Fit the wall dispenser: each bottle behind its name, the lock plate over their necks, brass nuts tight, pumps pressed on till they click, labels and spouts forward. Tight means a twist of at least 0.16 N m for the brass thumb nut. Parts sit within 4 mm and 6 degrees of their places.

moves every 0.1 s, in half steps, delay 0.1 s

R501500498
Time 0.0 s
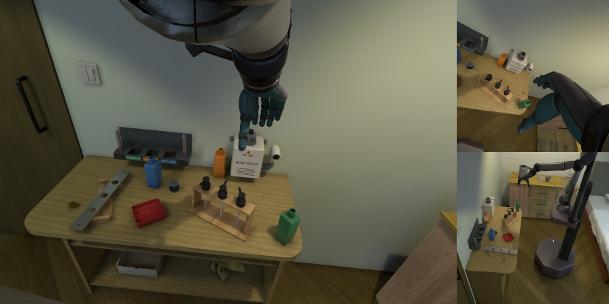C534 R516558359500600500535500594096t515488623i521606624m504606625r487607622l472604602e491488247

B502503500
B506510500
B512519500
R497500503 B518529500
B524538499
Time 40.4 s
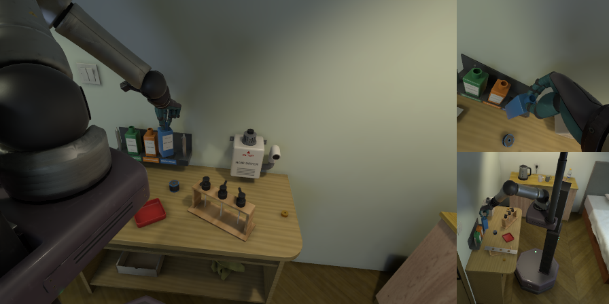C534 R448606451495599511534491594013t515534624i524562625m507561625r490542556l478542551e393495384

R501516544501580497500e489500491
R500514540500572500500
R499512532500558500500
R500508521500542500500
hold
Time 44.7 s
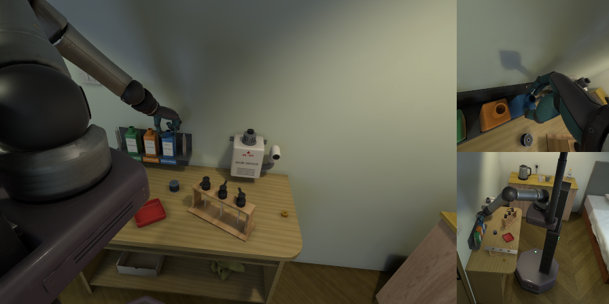C534 R448616458502599510573491567049t515515625i524579625m507579626r490540566l479539560e390502386

R475438472498528501500e512428465
R449456449496538501500e490444455
R428488428496542501500
R412524412496542501500
R405546404496540501500
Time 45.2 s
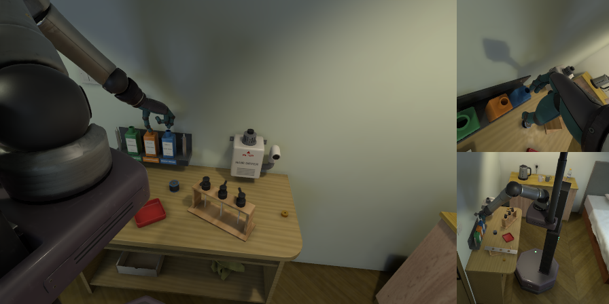C534 R436611446504600507589493546055t515512625i524581625m507582626r490540566l479539560e386494377

R404558400494538502500
R406562399494538502500
R405564402496536501500
R404564400497536503500
R404564400497536503500e458536467
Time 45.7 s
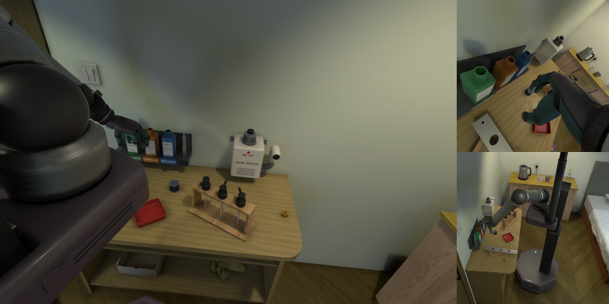C534 R418623428504600504597495524055t515512625i524581625m507582626r490540566l479539560e374501367

R405566402497538503500
R411578408497538503500
R420590418495540504500
R441598437495538504500
R461598455497534503500
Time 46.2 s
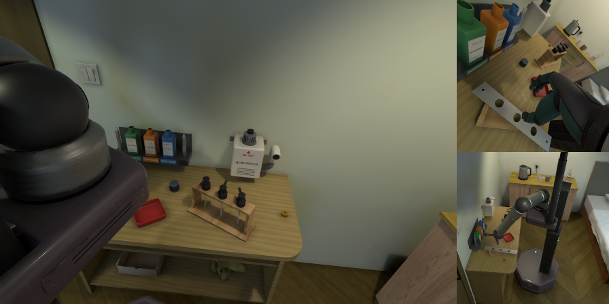C534 R401639411503600501600497498055t515512625i524581625m507582626r490540566l479539560e367512364

R480582475497526503500
R492562488499518503500
R498536494
hold
hold
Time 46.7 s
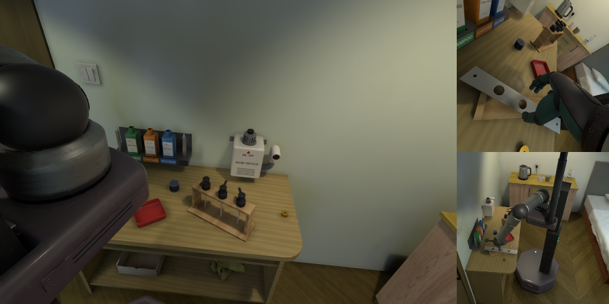C534 R398651408502600500599498485055t515512625i524581625m507582626r490540566l479539560e367522368

hold
hold
R500510500
R501524502
R501538502
R501544502
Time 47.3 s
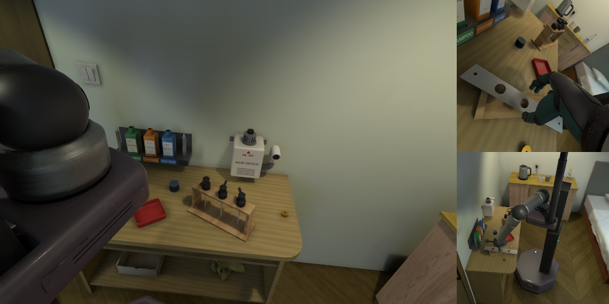C534 R398655408502600500599498485055t515512625i524581625m507582626r490540566l479539560e367525369

R500542500
R499536498
R501522497
hold
hold
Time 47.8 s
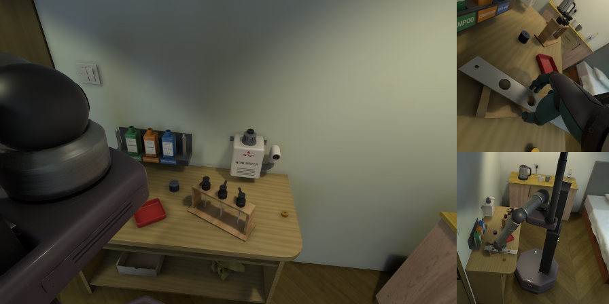C534 R398661408502600500599498485055t515512625i524581625m507582626r490540566l479539560e367531369

hold
hold
Rt500511500i500489500m500489500
Rt500509499i499496500m500496499l500500499
Rt500504500i500497500m500496500l501500500
Rt500505499i499497500m500497499
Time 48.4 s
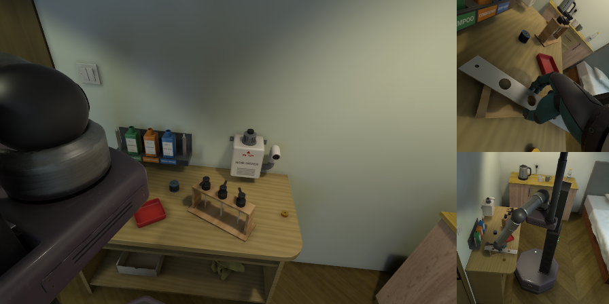C534 R398661408502600500599498485043t515518624i524576625m507576625r490540566l479539559e367531370

Rt501516497i499490499m499489498r500500498l500501498
Rt502528492i499485497m499485495r500500497l500500497
Rt503530491i499484496m499484495
Rt502531491i499483496m500484495r500500497l501500498
Rt501516495i499487496m500487496r500500497l501501498
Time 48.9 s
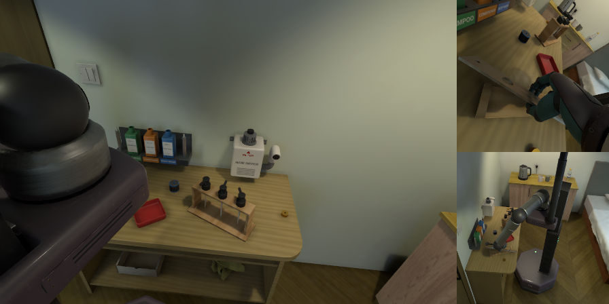C534 R398661408502600500599498485001t517545617i523561622m506561621r490540563l479539556e367531370

Rt498497503i500496500m500496501l501501498
Rt498492504i500499501m500500502r500500497l500500498
Rt498491504i500500502l500500498
R502494499t498493503m500501501r500501497l500500498
R502488499t499495502i500500501m500500501l500501498
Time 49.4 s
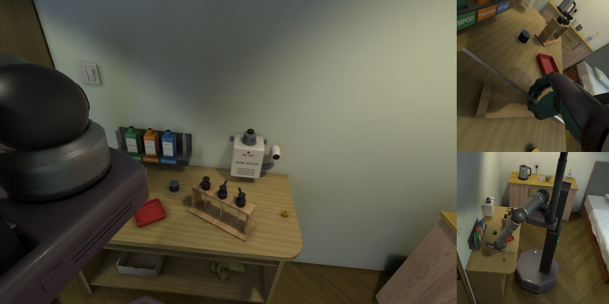C534 R398661408502600500599498485008t515537622i523559624m506559623r490540559l479540553e367531370

R500482500t501499501l500501499
R499478498t501491501i501508501m500508501r500499506l500499505
R499480498t501488501i501512501m500512501
Rt500489501
Rt500493500r500500502l500500502
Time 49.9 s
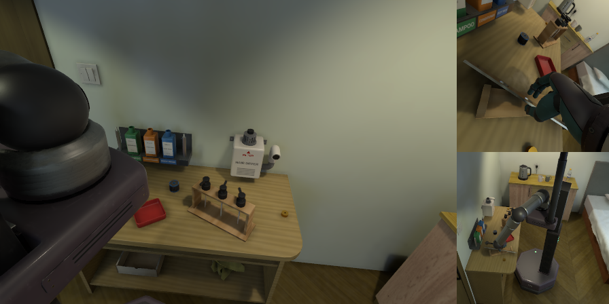C534 R398658408502600500599498485032t515523624i524570625m506570625r491540563l479539557e367528369

Rr500500502l500500502
Rt500498500
Rt500500501l500500502
Rt500502500r499501501
hold
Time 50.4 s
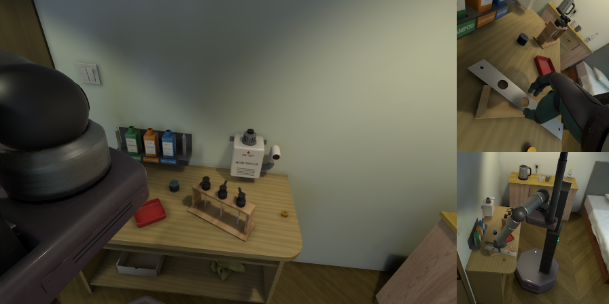C534 R398657408502600500599498485034t515522624i524571625m506571625r490540566l478539560e367528369

Rr500500501
Rt500495501i499507501m500494497
Rt499483502i496519502m499482484
Rt500473501i494527500m500473464
Rt500472498i494523498m500482462
Rt501481497i495516496m501493469
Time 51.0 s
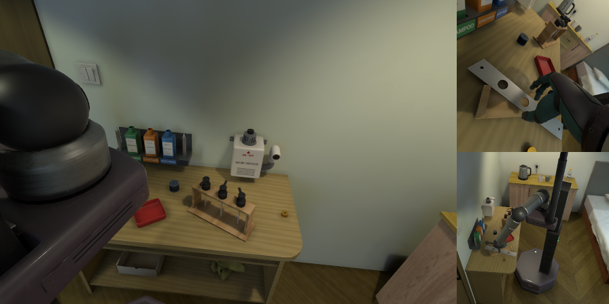C534 R398657408502600500599498485059t515497625i518598626m505545591r490540566l478539560e367528369

Rm501498487
Rt500497499m501499493
hold
Rm500500497
hold
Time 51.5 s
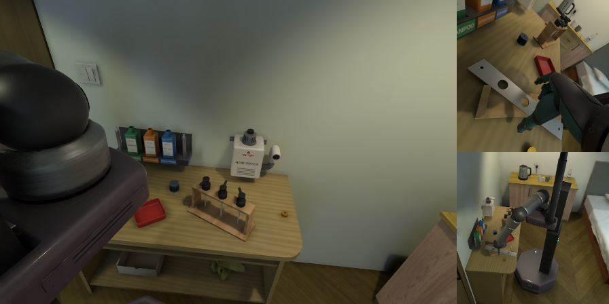C534 R398657408502600500599498485071t515488623i516605624m506543574r490540566l478539560e367528369

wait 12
Rt500502501i500498501
R501502497500502500500t500515501i499483499
R501504497500504500500i500482498
R502508499501506502500i500486494
R502508499501506502500i500494492
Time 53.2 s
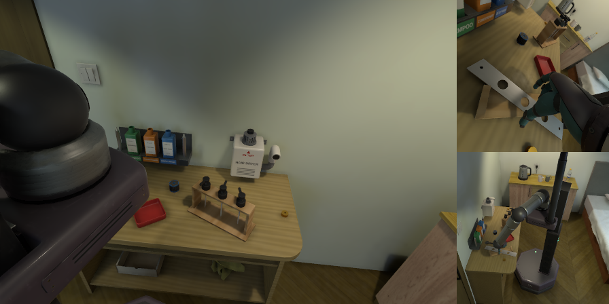C534 R398658408502600500599498484048t515502626i515587621m506543574r490540566l478539560e367529369

R502508499501506502500i500496492
R499508498500506500500t500499497i500496493
R499508498500508500500t500505494
R499508498t500505492
R502506499501508502500t500504492
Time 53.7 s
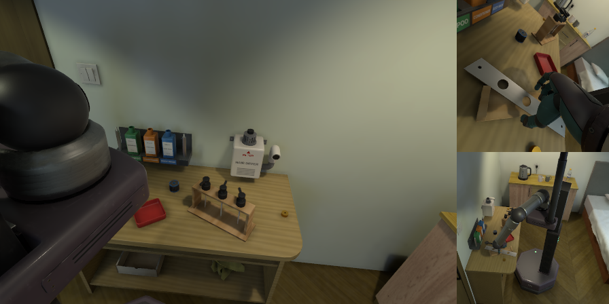C534 R398660408501600500598499479039t516508620i515581612m506543574r490540566l478539560e368531371

R502508499501506502500t500503492
R502508499501508502500t500504498i500498499
R501508497t500508501i501492498m500500498r500500498l501500498
R501508497501506502500t500501497i500501500m500501500r500500499l501500500
R501506497501506502500m500500501
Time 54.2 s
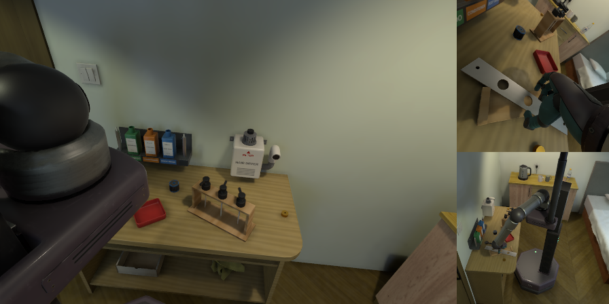C534 R398662408500600500597500475030t516515614i516576611m506543573r490540565l479539559e368532372

R502504499r500500501
hold
hold
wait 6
R500506500
R502514499
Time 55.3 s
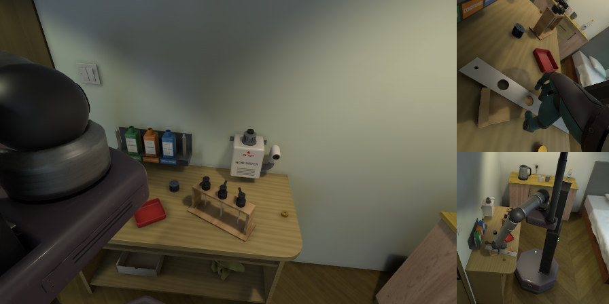C534 R398663409500600500596500473035t516512610i515581612m506543575r490540566l479539560e369533373

R502520499
R501520497
R501518497
R501516497
hold
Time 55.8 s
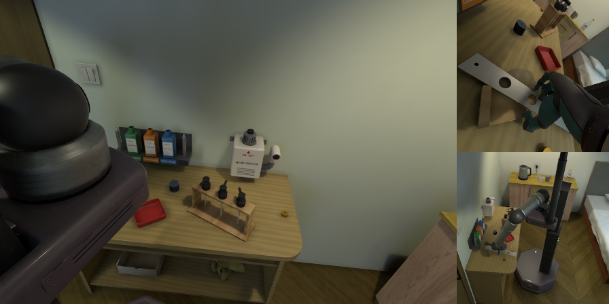C534 R398666409500600500596500473035t515512610i515581611m506543575r490540566l479539560e369536373

hold
hold
Rt501505497i501493497
Rt500507499i500494499m500500499l500500499
Rt500516497i502483496m500500497r500500498l500500498
Rt502524493i504478491r500500497l500500497
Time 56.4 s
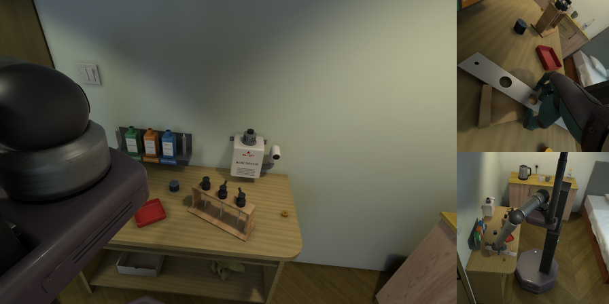C534 R398667409500600500596500473024t516520608i516574609m506543573r490540566l479539559e369537374

Rt503522492i504479490m500500497
Rt503523490i504478488m500500497r500500497l501500497
Rt503525488i505476487m500500497r500500497
Ri505476487m500500497r500500497l501500498
Rt501525489i504477488m500500497r500500497l500500498
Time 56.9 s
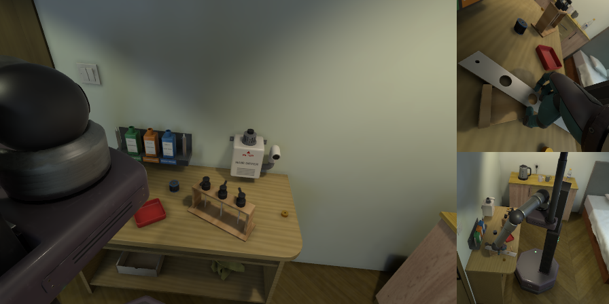C534 R398667409500600500596500473023t518520608i520574608m506543568r491540561l480539555e369537374

Rt500522491i500479490m500500497l500500498
Rt500519492i500482491m500500497r500501497l500500498
R501500497t501517493i501483493m500500497l500501498
R501498497i502484493m500501498
R502494499t501516494m500501498r499501499
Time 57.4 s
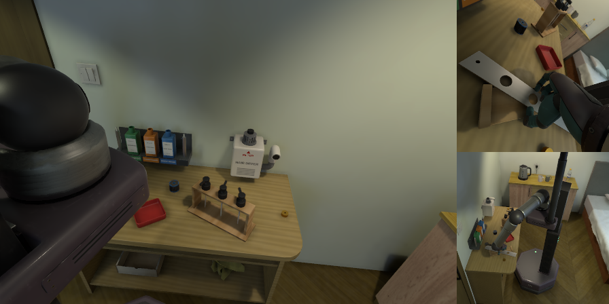C534 R398667409500600500596500473024t517520607i516574608m506544564r491540557l479540552e369537374

R502490499m500501499l500501499
R502484499t500516494m500501499r499501499
R501480497t500517494r500502499l500501499
R499476498
R499474498
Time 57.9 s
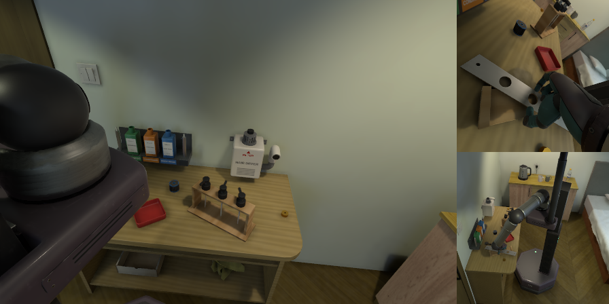C534 R398665409500600500596500473024t517520607i516574608m506545563r490542556l478542551e369534373

R500474500
R502478499i503483493
R501484497
R501490497
hold
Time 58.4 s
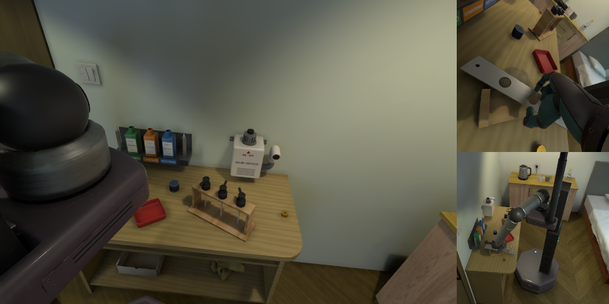C534 R398661409500600500596500473025t517520607i516574608m506545563r490543556l478542551e369531373

hold
hold
R501484497
R501468497500498500500
R501442497500490500500
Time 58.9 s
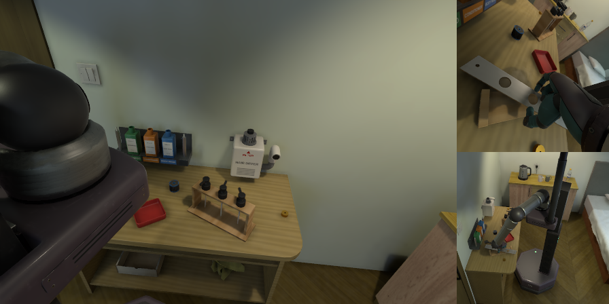C534 R398658409500600500596500473025t517520607i516574608m506545563r490543556l478542551e369529372

R500418500501478497500
R502392499501460497500
R505374503503446497500
R516362510503432497500
R525360520505426496500
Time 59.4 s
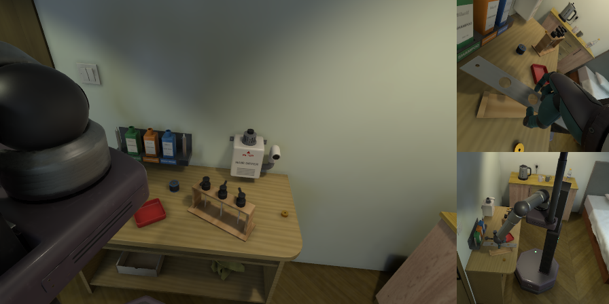C534 R399639410501600501600499500025t517520607i516574608m506545563r490543556l478542551e366511362

R540366534505420496500
R554374546505420496500
R568388558506420498500
R578400570506422498500
R586416580506422498500
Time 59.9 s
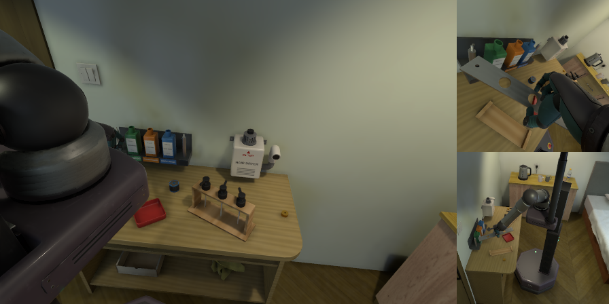C534 R411613421500600506582497557025t517520607i516574608m506545563r490543556l478542551e371492352

R587432590506422498500
R583454600506422500500
R575474609505420503500e527532586
R565496614505420503500e526562603
R552516616505422503500e529582615
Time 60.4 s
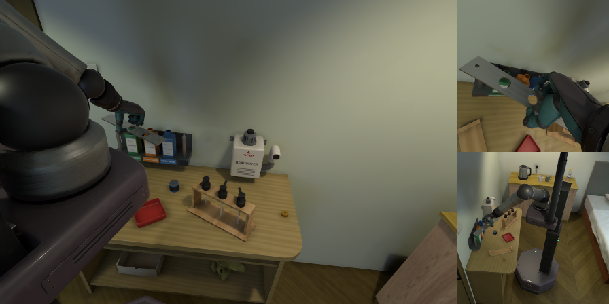C534 R424606440496600507545495589025t516520607i516574608m506545563r490543556l478542551e377492364

R537532606505430503500
R526540592505442503500
R515538569505456503500
R509530550503470503500
R504518528503482501500
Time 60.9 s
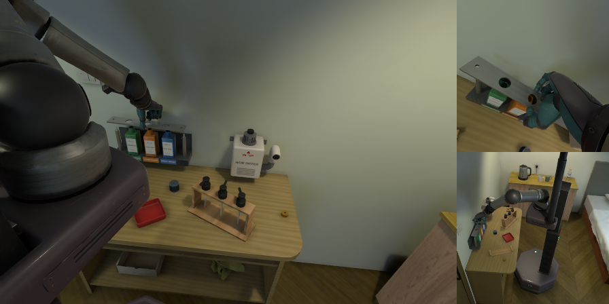C534 R429612458492599507508493599025t516520607i516574608m506545563r490543556l478542551e384506382

R502508514
hold
hold
hold
R502506499
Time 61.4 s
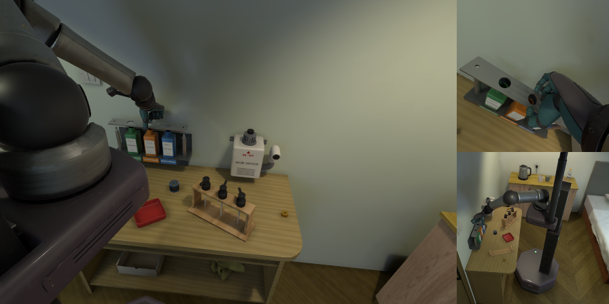C534 R429614459492599508504493600025t516520607i516574608m506545563r490543556l478542551e385508384

R502514499
R504520499501502502500
R504522499e495526506
R504522499t500517494i503484493
R501518497
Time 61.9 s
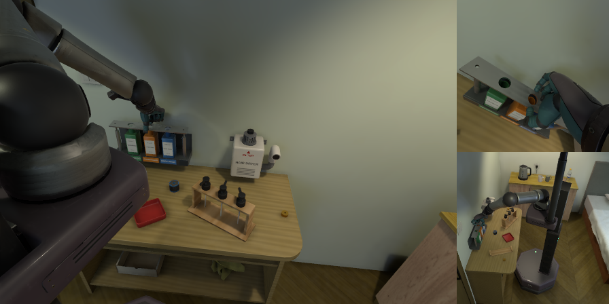C534 R430617460491599509505492600025t516520607i516574608m506545563r490543556l478542551e384512385

R501512497
hold
hold
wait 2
R501500497498502501500
R501502497498504501500
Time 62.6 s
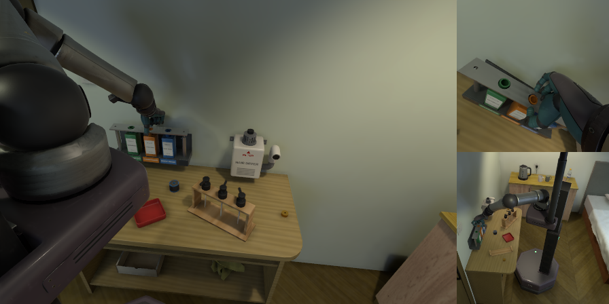C534 R430619459491599508505492600025t516520607i517574608m506545563r490543556l478542551e384514386

hold
hold
hold
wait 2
R501498497500502500500
R503498497500504500500
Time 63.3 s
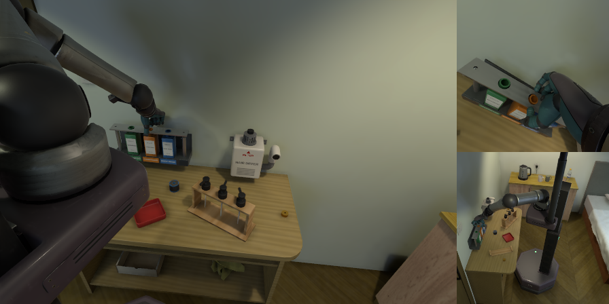C534 R430620459491599508507493600025t516520607i517574608m506545563r490543556l478542551e384514385

hold
hold
R501496497
hold
hold
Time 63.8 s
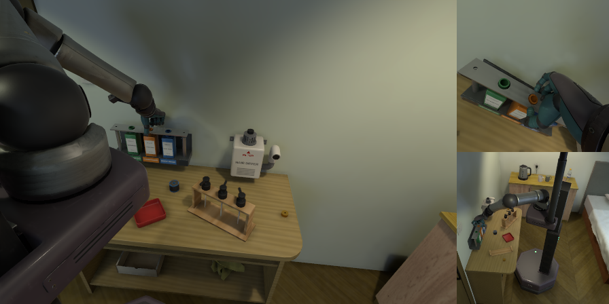C534 R430620459491599508508493599025t515520607i517574608m506545563r490543556l478542551e384513385

R501498497501500502500
R501498497499500504500
R501502497
R500504500
R499504498
R499502498
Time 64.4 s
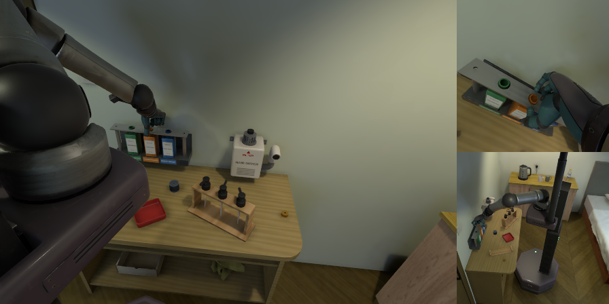C534 R430620459489599508509493599025t515520607i517574608m506545563r490543556l478542551e385514386

hold
hold
hold
R501504497
R501510497
R501514497
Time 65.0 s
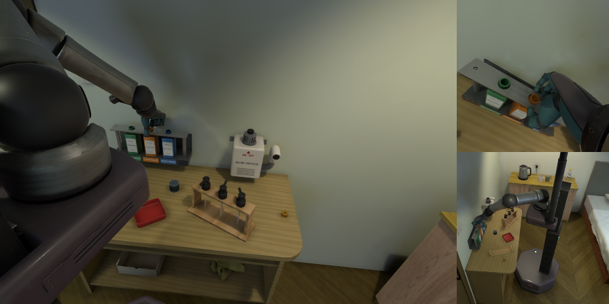C534 R430621459489599508509493599025t515520607i517574608m506545563r490543556l478542551e385514386

R501514497
R501510497
Rt502517494
hold
hold
Rt501509498i501491497
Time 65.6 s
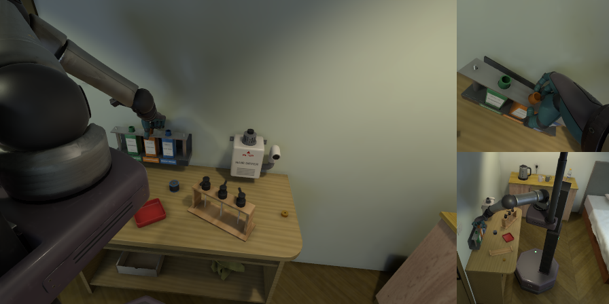C534 R430623459489599508508493599025t516520607i517574608m506545563r490543556l478542551e385516387

Rt499500500i500499500
R502498499502500499500t500498500i500502500
Rt498496500i500505500
Rt499492504i499508504m500499503r500499502l500499501
R500498500503500501500t499494503i498509504m500499506r500497503l501497503
R500496500t501497502i498508503r500498506l500498505
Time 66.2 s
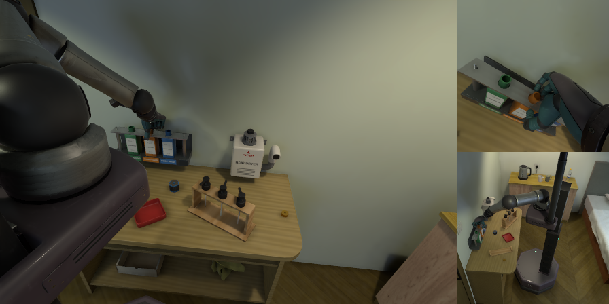C534 R430623459489599509508492599035t514512610i516580612m506544566r490541558l479539553e384517387

Ri498506501r500499504
Rm500500503r500500503l500500502
Ri499503499m500500504r500500502l501500502
Rm500500505r500500502
Rm500500506r500500502
Ri500502499m500500507r500500502l500500502
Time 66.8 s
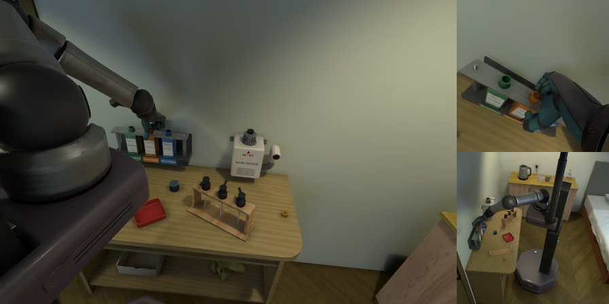C534 R430623459489599509508492599036t515512610i515582612m506544571r490540564l479539557e384517387

R500488500m499501508r500500502e496492495
R500472500i500502499m499501508l500500502e498480492
R500444500
R501420497500500500500i500501499m500500501
R512410471496500495500m501499496
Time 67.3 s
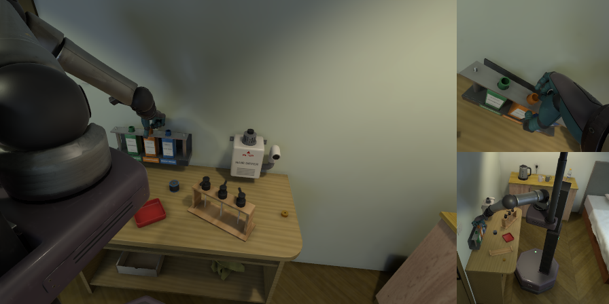C534 R430618459489599509508492599036t515512610i515582611m506544580r490540566l479539559e384511385

R520418442491498490500m501499495e499414456
R524440415487498485500i500499500
R526462408487498485500m500500498
R522480422488498487500i500498500
R520490442491498490500
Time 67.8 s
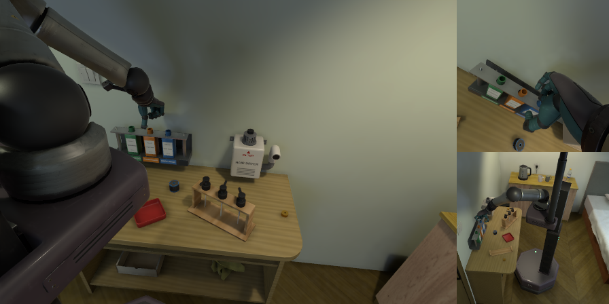C534 R434605447497600503507497600035t515512610i515582611m506543575r490540566l479539559e383498376

R512494465
hold
hold
R501498496
hold
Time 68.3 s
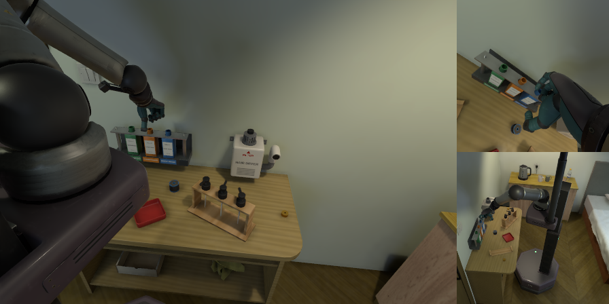C534 R435605441500600500506500600035t515512610i515581611m506543574r490540566l479539560e383496375

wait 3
Rt500499503i500503505m500500504
Rt502493510i502511512m499505523
Rt500484513i504519513m498522542
Rt499479509i505517508m498554544
Rt501484503i506511502m499552527
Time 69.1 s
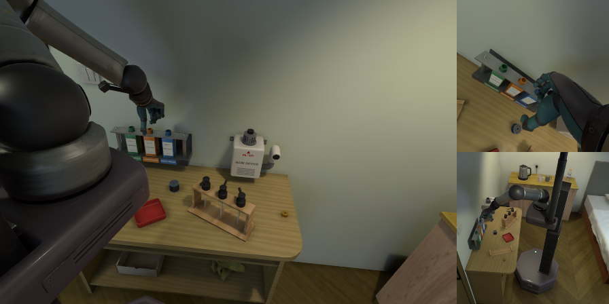C534 R435605441500600500506500600072t516497623i518601625m504566618r490540566l479539560e383496375

Rt500492500i505505499m503536507
Rt499497499m502517499
hold
Ri501503499
Rt500499500
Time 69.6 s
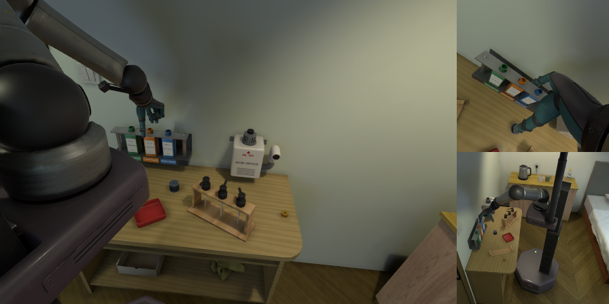C534 R435605441500600500506500600096t515488623i523603625m506606625r490540566l479539559e383496375

hold
R503496497t500515501i500493500m500491500
R509486495t500517501i500489500m500487500
R524482490t500514501i500489500m500487501e507494502
R551490482502498499500t500512500i500489500m500487500e512508519
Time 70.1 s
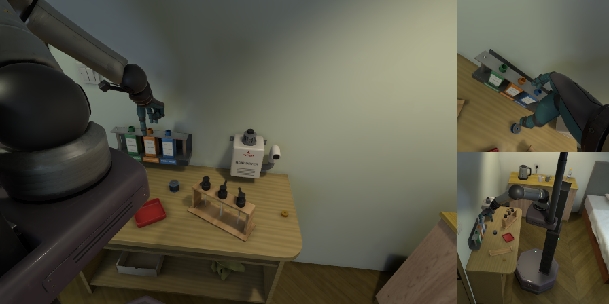C534 R437603441500600500506500600075t515503624i523593625m506594625r490540566l479539560e383495375

R582506473t500513500i500488500m500488500e524528543
R609520466t500511500i500488500m500488500e542544567
R626528461502498499500t500509500i500489500m500488500e559552582
R638530457501496497500i500497500m500497500e573558588
R641532454t500498500i500499500m500499500e590560589
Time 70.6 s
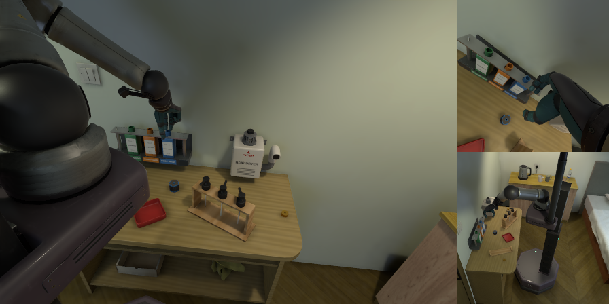C534 R460607434501600501504499600044t515519625i523577626m506577625r490540566l479539560e392503387

R641532454t500504499i500496499m500496499e604562585
R641532454502498499500t502522495i499486498m500487497r500500498l500500498e613562580
R641532454502496499500t500503500i500498500m500499500r500500501l501500500e619562572
R641532454t500496501i500502501m500502501r500500501l500500501e628562563
R641532454502496499500t499489502i501505501l500500501e635562552
